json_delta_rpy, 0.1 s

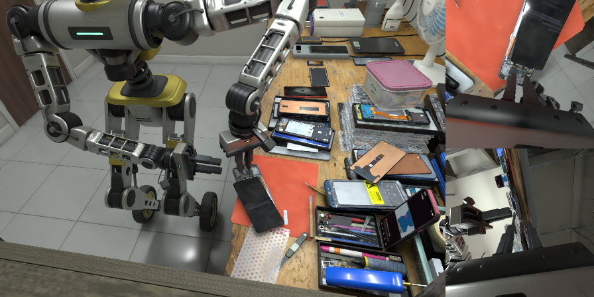R 226 328 758, 7 100 0, 0 0 -100, 26. L 246 408 792, 0 0 -100, 56 -83 0, 15. Camera 751 473 1328, -72 -17 -68, -17 98 -6

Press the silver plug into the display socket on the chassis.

{"left": {"position": {"x": 0.6, "y": -0.1, "z": -4.5}, "rotation": {"roll": 0.0, "pitch": 0.0, "yaw": 0.3}}}
